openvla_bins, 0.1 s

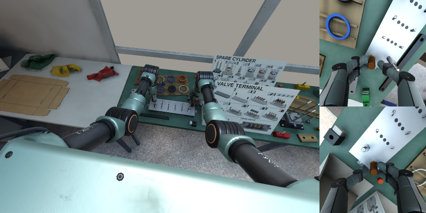R 223 -23 848, 0 51 86, -61 -68 40, 20, tips 0 -19 145, 12 19 147, -12 18 147. L -44 -59 867, 0 50 86, 27 83 -48, 20, tips 0 19 145, 12 -18 146, -12 -18 147. Base. Camera 788, 0 -50 -86

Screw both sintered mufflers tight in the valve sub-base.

128 128 128 128 107 92 41 128 128 128 128 128 128 128 128 128 129 128 128 128 106 90 41 128 128 128 128 128 128 128 128 128 128 128 128
